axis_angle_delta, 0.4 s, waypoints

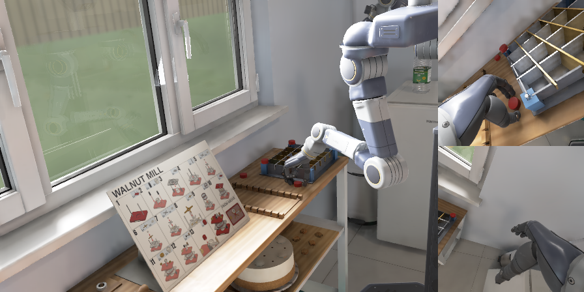R 460 -374 422, 0 0 -100, 100 0 0, 96, tips 15 -12 123, 21 106 124, 4 106 125, -13 107 122, -28 104 102. L 388 155 16, 0 0 -100, -97 -26 0, 38, tips 15 -20 124, 24 -73 125, 6 -73 125, -10 -40 66, -21 -39 59. Base. Camera -590 1290 706, 74 -59 -33, -65 -75 -10

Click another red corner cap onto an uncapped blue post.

right position: 0.0 0.0 0.0
left position: 0.0 0.0 0.0; gripper: 2.7; thumb: 0.0 -0.5 0.0; index: 0.0 0.5 0.0; middle: 0.0 0.5 0.0; ring: 0.0 0.0 -0.1; little: -0.1 0.0 0.0
base: 0.0 0.0 0.0
